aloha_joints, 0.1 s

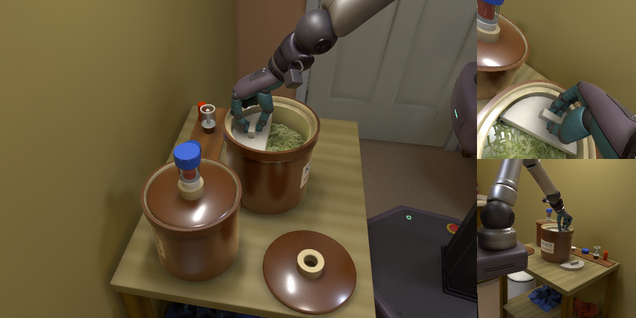R joints -45 37 -21 98 -5 13 28, 566 256 181, -2 0 -100, 99 14 -2, 10, tips 15 31 124, 24 55 125, 7 56 125, -10 43 56, -22 42 51. Torso joints 627. Base. Camera 370 867 670, 25 -69 -68, -94 -34 0
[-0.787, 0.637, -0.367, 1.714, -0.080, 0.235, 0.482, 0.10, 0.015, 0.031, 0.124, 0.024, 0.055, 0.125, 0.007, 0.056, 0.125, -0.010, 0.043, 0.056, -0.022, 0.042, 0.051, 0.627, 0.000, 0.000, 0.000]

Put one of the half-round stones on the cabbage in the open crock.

[-0.786, 0.659, -0.366, 1.719, -0.077, 0.209, 0.487, 0.00, 0.019, 0.054, 0.116, 0.022, 0.043, 0.121, 0.006, 0.046, 0.121, -0.010, 0.043, 0.055, -0.021, 0.041, 0.052, 0.628, 0.000, 0.000, 0.000]
